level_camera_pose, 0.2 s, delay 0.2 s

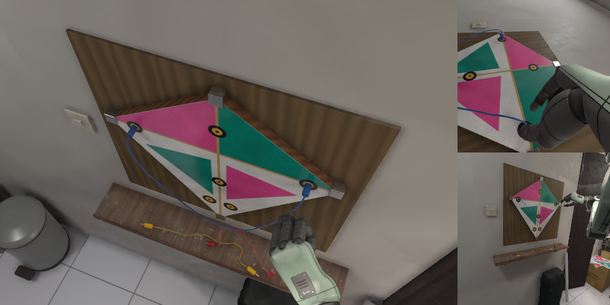R 137 800 315, 21 39 89, -68 -60 42, 14, tips 19 32 149, 20 80 150, 8 52 90, -13 48 79. Camera 2106, 0 85 52, 100 0 0
R534700329521539589432440542014t500500500i500500500m500500500r500500500

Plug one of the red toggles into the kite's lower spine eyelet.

R522716319542549577439453563014
